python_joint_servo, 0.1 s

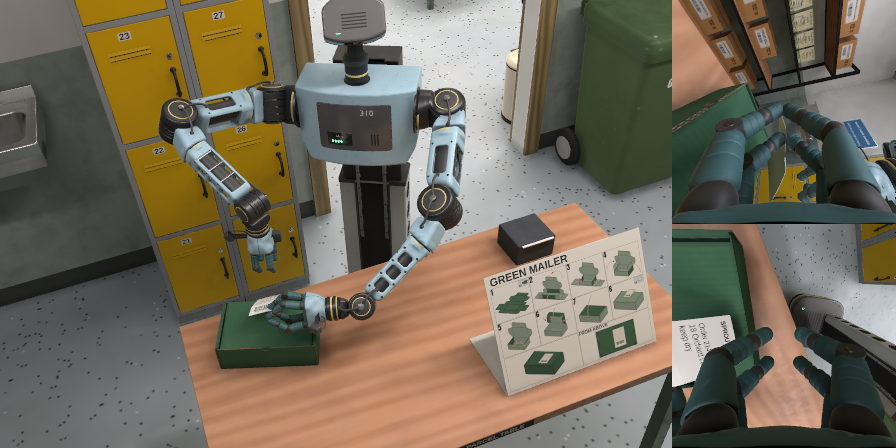R joints 111 47 -126 113 -77 71 47, 404 -198 971, -14 -3 -99, -97 -18 14, 22, tips 19 -19 131, 19 19 131, -19 18 131, -19 -19 131. L joints 67 8 -108 48 30 42 -148, 570 -135 966, 20 -98 -6, -23 -11 97, 0, tips 19 5 130, 19 -8 130, -19 -5 131, -19 8 130. Torso joints 764. Base. Camera 1618 351 2223, -73 -21 -65, -21 97 -8
right.servo_j([1.945, 0.812, -2.202, 1.966, -1.349, 1.244, 0.828])
right.gripper.move(0.022)
right.move_thumb(0.019, -0.019, 0.131)
right.move_index(0.019, 0.019, 0.131)
right.move_middle(-0.019, 0.018, 0.131)
right.move_ring(-0.019, -0.019, 0.131)
left.servo_j([1.171, 0.132, -1.886, 0.832, 0.516, 0.731, -2.586])
left.gripper.move(0.000)
left.move_thumb(0.019, 0.005, 0.130)
left.move_index(0.019, -0.008, 0.130)
left.move_middle(-0.019, -0.005, 0.131)
left.move_ring(-0.019, 0.008, 0.130)
torso.move(0.764)
base.move(0.000, 0.000, 0.000)

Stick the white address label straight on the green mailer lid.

right.servo_j([1.919, 0.785, -2.198, 1.918, -1.346, 1.234, 0.810])
right.move_middle(-0.019, 0.019, 0.131)
right.move_ring(-0.019, -0.020, 0.131)
left.servo_j([1.130, 0.034, -1.900, 0.661, 0.505, 0.773, -2.548])
left.move_thumb(0.019, 0.002, 0.129)
left.move_index(0.019, -0.005, 0.128)
left.move_middle(-0.019, 0.000, 0.129)
left.move_ring(-0.019, 0.004, 0.129)
